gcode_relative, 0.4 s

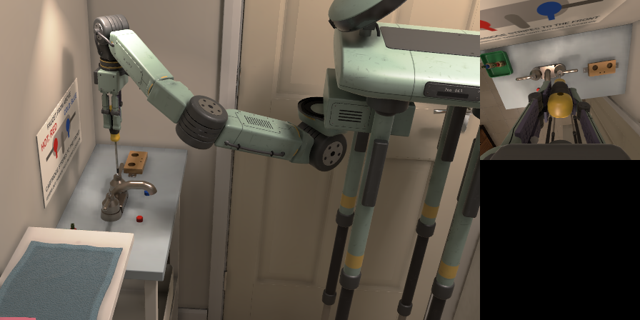R 770 -19 241, 0 0 -100, -8 -100 0, 31. Camera 331 1394 954, 6 -87 -49, -99 -10 6

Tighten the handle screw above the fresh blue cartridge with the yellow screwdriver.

G91 G1 X0.7 Y2.0 Z-0.8 A-0.3 B-0.1 C49.2 S21.4
